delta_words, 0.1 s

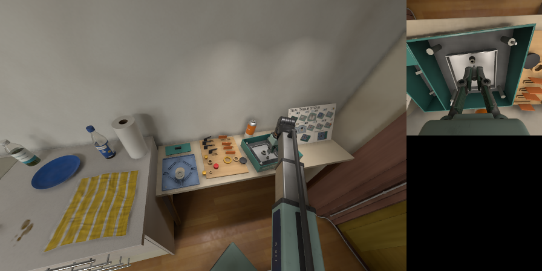R 438 687 560, -1 100 0, -98 -1 -20, 10. Base. Camera 789, 0 70 72, 100 0 0

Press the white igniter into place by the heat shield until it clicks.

R right 5 down 19 away 1 tipaway 0 close 10 B500500500
